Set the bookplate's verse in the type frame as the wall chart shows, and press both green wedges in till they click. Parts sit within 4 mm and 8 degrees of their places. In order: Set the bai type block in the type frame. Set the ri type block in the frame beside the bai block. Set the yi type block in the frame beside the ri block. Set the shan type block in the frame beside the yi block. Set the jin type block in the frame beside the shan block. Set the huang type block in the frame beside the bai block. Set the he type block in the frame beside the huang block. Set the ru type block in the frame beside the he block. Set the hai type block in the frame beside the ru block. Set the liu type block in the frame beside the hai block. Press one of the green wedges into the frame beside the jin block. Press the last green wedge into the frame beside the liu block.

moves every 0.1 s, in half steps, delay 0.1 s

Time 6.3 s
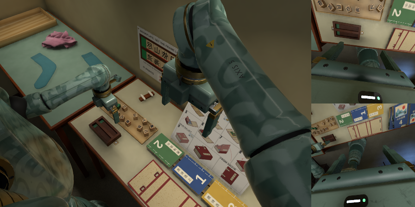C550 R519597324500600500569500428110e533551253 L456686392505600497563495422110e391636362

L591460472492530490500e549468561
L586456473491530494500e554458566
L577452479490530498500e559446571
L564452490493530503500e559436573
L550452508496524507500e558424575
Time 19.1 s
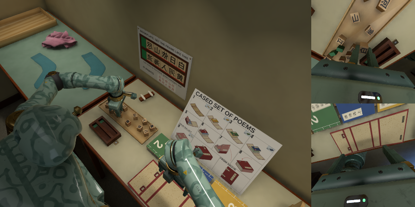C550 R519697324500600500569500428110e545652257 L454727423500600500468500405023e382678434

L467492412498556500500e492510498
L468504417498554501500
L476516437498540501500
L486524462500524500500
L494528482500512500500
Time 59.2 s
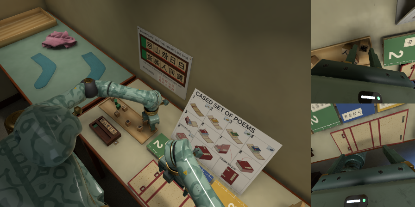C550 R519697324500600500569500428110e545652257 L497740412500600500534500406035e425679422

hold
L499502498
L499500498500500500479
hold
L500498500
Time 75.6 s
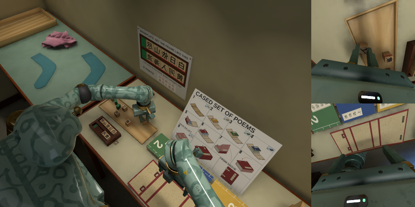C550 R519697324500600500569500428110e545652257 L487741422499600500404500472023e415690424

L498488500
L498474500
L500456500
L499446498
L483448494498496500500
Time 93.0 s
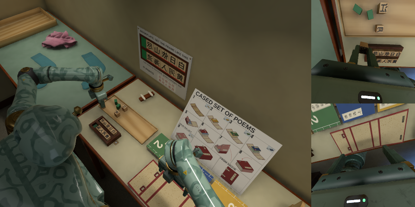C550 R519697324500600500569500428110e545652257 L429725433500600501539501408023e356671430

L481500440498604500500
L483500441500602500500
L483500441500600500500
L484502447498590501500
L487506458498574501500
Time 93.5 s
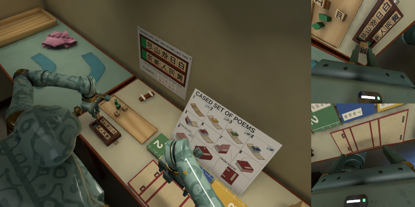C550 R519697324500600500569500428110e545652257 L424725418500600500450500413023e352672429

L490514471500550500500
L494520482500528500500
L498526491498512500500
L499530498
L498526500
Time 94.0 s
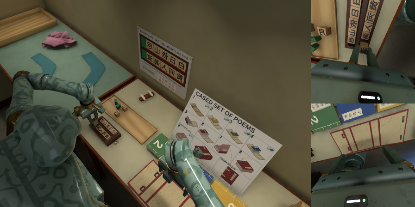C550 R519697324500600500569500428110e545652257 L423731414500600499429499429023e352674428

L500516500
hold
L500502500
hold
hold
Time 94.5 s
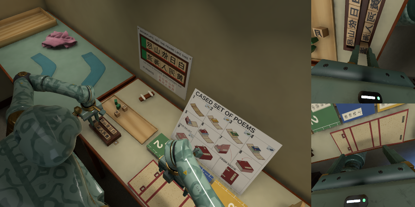C550 R519697324500600500569500428110e545652257 L423734414500600499430500429023e352675428

L500502498502502500500
L501506496
L501514496500502500500
L501520496
L503520497
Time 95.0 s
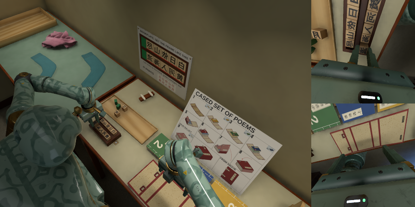C550 R519697324500600500569500428110e545652257 L423737413500600500429500430023e352676428

L503514495
L503508497
L500504498
hold
L500500500
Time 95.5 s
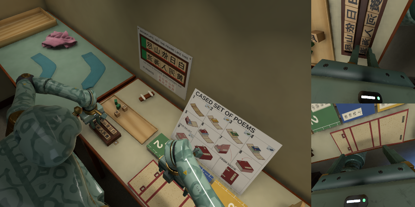C550 R519697324500600500569500428110e545652257 L424739413500600500429500430023e353678428

hold
hold
L498500500500500500510
L498500500500500500506
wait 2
L500494498
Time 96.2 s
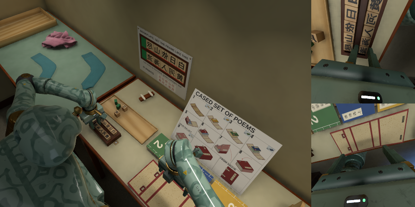C550 R519697324500600500569500428110e545652257 L424739413500600500429500430029e353678428

L500472498
L501452502500500500505
L507452514500496500500
L518464529500492500500
L535476553500488500500
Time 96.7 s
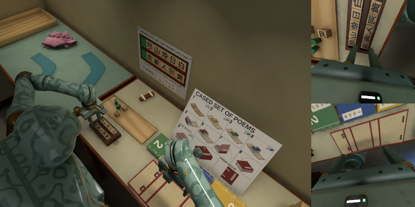C550 R519697324500600500569500428110e545652257 L425730416500600500431500428034e354675429

L550486577500482500500
L564494597500478500500
L571498609502474500500
L566502602502476500500e570504516
L554506587502480499500
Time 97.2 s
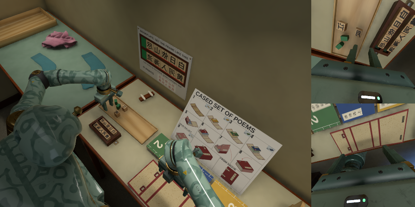C550 R519697324500600500569500428110e545652257 L442728440499600499446499416034e370677433

L535512560502486499500
L521518534502492499500
L509522514502496499500
L501522504
L500518500
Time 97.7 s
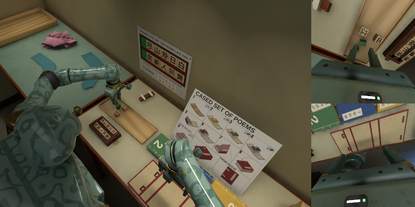C550 R519697324500600500569500428110e545652257 L448733449500600500453500412034e377679434

L500512500
L500506500
hold
hold
L498506500500498500500
L496512501500496500500
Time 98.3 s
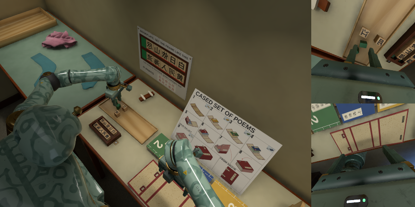C550 R519697324500600500569500428110e545652257 L448735449500600500453500412034e377680434

L496514501500496500500
L496514501500496500500
L498516500500496500500
L498518500
L500516500
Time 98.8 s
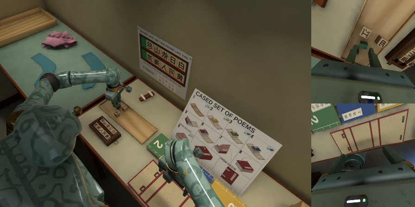C550 R519697324500600500569500428110e545652257 L447739449500600500456500410034e376682433

L500510500
L500504498
hold
hold
L498500500500500500479
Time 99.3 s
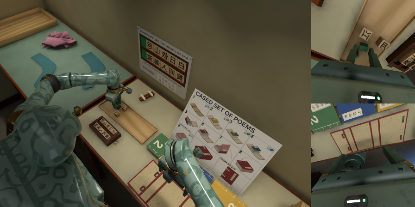C550 R519697324500600500569500428110e545652257 L447741449500600500456500410034e377683433

hold
hold
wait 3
L500488500
L500474500
L500456500
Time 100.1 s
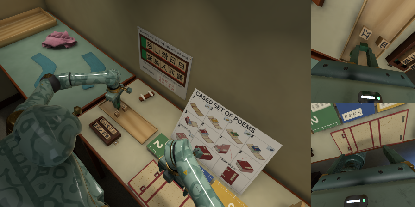C550 R519697324500600500569500428110e545652257 L447739449500600500456500410022e376682433

L499444498
L492446490500504500500
L482454479500508500500
L469466464500514500500
L455478448500520502500
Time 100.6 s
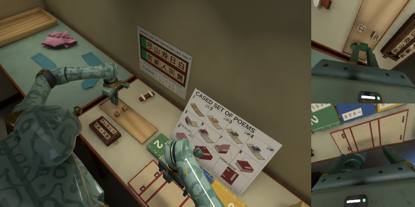C550 R519697324500600500569500428110e545652257 L443727445500600500451501413022e372676434

L442488433498526501500
L436496423498528500500
L441502429498526500500
L450508441498522501500
L464516459498514501500
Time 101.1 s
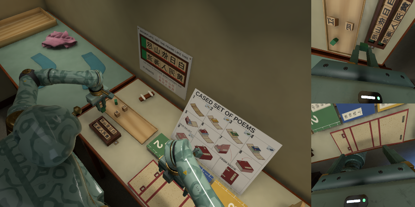C550 R519697324500600500569500428110e545652257 L428726428500600500433500426022e356673430

L479522477500508500500
L491528488500504500500
L497530495
L500524500
L500516500
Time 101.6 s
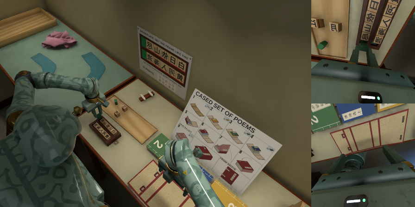C550 R519697324500600500569500428110e545652257 L426733425500600500430500429022e353674429

L500508500
hold
hold
hold
L503502497
L506508493500498500500
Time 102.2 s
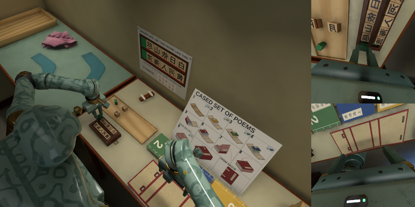C550 R519697324500600500569500428110e545652257 L426734425500600500430500429022e354675429

L505514495
L502516499
L500516500
L500514500
L500512500
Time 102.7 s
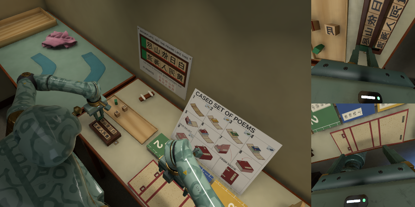C550 R519697324500600500569500428110e545652257 L427738424500600500430500428022e355677429

L500510500
hold
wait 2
L498508500
L498512500
L498516500
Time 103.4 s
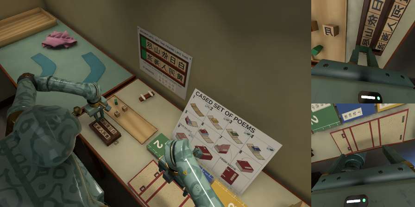C550 R519697324500600500569500428110e545652257 L427739424500600500430500428022e354677429

L500518500
L500520500
L500520500
hold
hold
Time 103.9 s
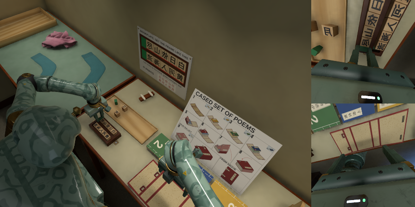C550 R518697323500600500569500428110e545652257 L427740424500600500430500428022e355678429

L500512500
L500506500
L500502500
L500500500500500500510
L500500500500500500506
hold
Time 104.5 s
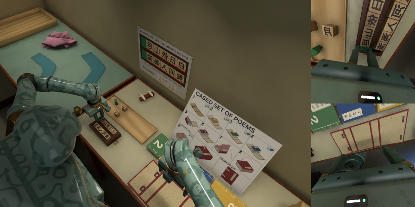C550 R519697324500600500569500428110e545652257 L427740424500600500430500428028e355678429

hold
L498494500
L500470500
L501448502500498500505
L506448512500488500500
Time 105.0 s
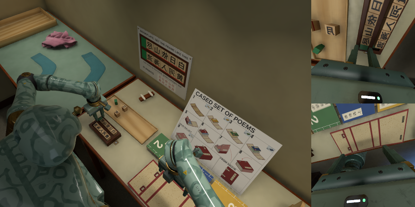C550 R519697324500600500569500428110e545652257 L427734424500600500431500428030e354676429

L511462525500476500500
L522478548500458500500
L533486569500440502500
L541494588500422502500
L545498599500412500500
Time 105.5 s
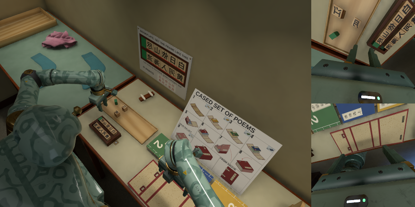C550 R519697324500600500569500428110e545652257 L434728439499600499469499405033e362674432

L542502594502418499500
L535506578502432500500
L525512553502454500500
L514516530502472499500
L505522514
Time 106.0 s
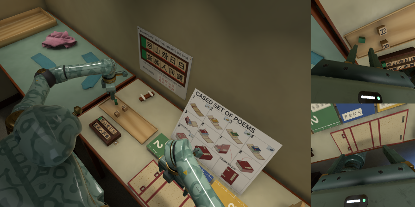C550 R519697324500600500569500428110e545652257 L442730457500600499523499403033e373676434

L501524504502496500500
L500520500
L500512498
L498506500
hold
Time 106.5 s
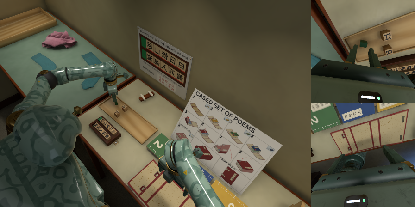C550 R519697324500600500569500428110e545652257 L442735457500600500525500403033e374678434

hold
hold
L500510498
L500522498
L500526500
L500522500
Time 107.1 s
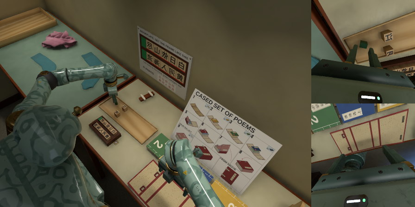C550 R519697324500600500569500428110e545652257 L442738457500600500525500403033e374679434

L500514500
L500508500
L498504500
L499502498
hold
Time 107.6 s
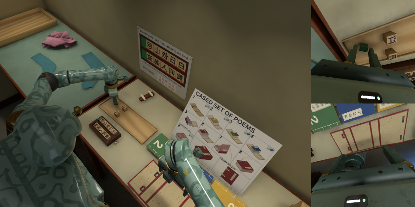C550 R519697324500600500569500428110e545652257 L442741457500600500525500403033e374681433

L500500500500498500480
L500498500
hold
hold
hold
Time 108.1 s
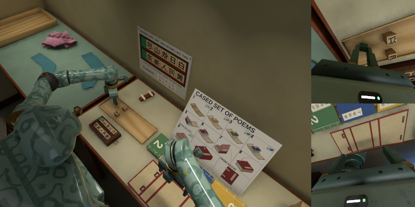C550 R519697324500600500569500428110e545652257 L442741457500600500525500403022e374680433

hold
L498488500
L498474500
L500456500
L499446496500502500500
L492446484500512500500
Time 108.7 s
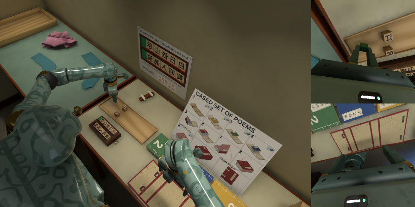C550 R519697324500600500569500428110e545652257 L442733457500600500525500403022e374677434

L481454467500524500500
L466466443498544500500
L452478415498562500500
L437490391498580500500
L430496379498590501500
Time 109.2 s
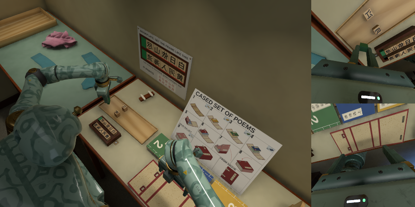C550 R519697324500600500569500428110e545652257 L432725440501600501479501402022e360673431

L434502386498584501500
L445508403498570501500
L462514434498548501500
L479520460498530501500
L490528481
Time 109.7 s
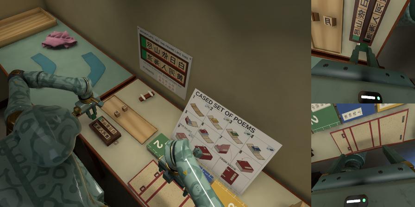C550 R519697324500600500569500428110e545652257 L420728418500600500431500428022e348671426

L496532493
L499524498
L500516500
L500508500
L500502500500502500500
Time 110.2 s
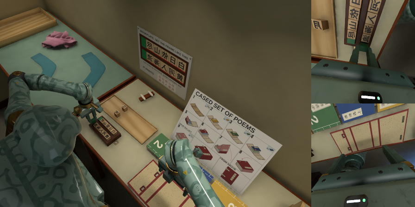C550 R519697324500600500569500428110e545652257 L419734418500600500430500429022e348673426

hold
hold
L501504496
L501508494500502500500
L501514494
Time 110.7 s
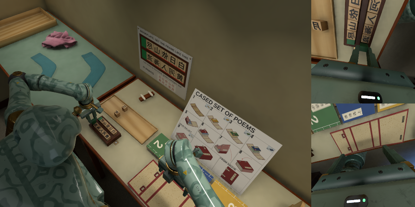C550 R519697324500600500569500428110e545652257 L419735417500600500429500430022e348673426

L501516496
L500516500
L498514500
L498512500
L500510500
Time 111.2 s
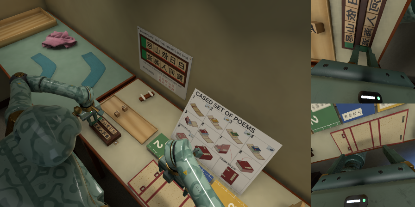C550 R519697324500600500569500428110e545652257 L419739417500600500428500430022e348675426

hold
hold
L498506500
L498512500
L498516500
L498518500
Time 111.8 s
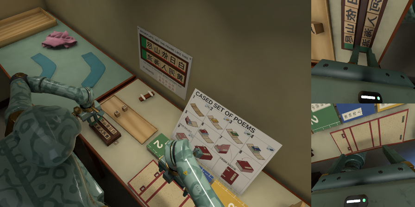C550 R519697323500600500569500428110e545652257 L420740417500600500428500430022e348675426

L498520500
hold
L498520500
L498518500500500500500
hold
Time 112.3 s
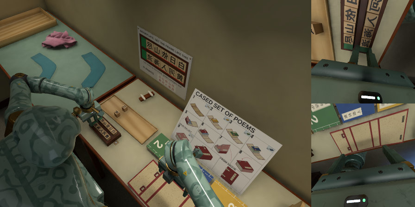C550 R519697323500600500569500428110e545652257 L420740417500600500428500430022e348675426

hold
L498512500
L498506500
L498502500
L498500500500500502510
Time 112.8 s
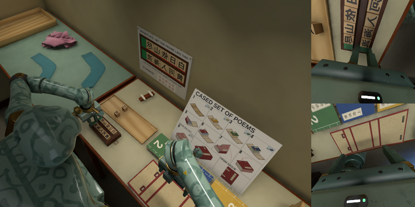C550 R519697324500600500569500428110e545652257 L420740417500600500428501430022e348675426

L500500500500500502506
hold
L500498500
L498496500
L498484500
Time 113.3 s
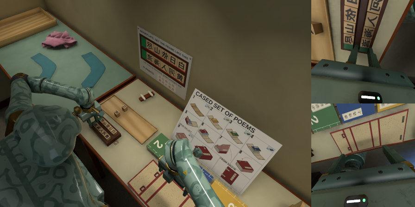C550 R519697324500600500569500428110e545652257 L419740417500600500428500430028e348675426

L500466498500500500522
L510442494
L524426487
L550424471e561490531
L576428458
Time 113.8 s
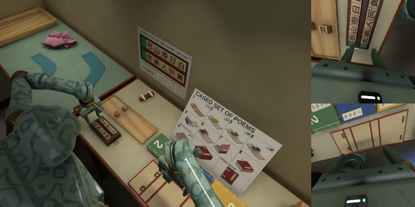C550 R518697324500600500569500428110e545652257 L425725413500600500429500430050e354672429

L592442450
L592458448
L570472457
L546484472
L522494487
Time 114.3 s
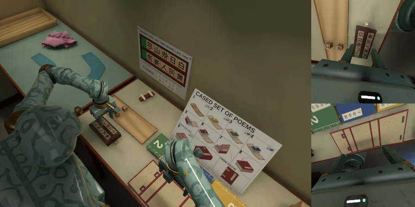C550 R519697324500600500569500428110e545652257 L445714402499600500429500430050e382670436

hold
hold
L498498500
hold
hold
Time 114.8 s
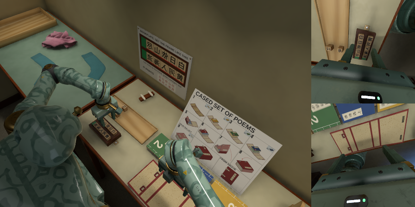C550 R519697324500600500569500428110e545652257 L446714401500600500429500430050e383669436

hold
hold
hold
hold
hold
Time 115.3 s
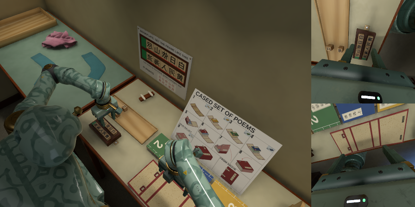C550 R519697324500600500569500428110e545652257 L446714401500600500428500430050e383670436

done
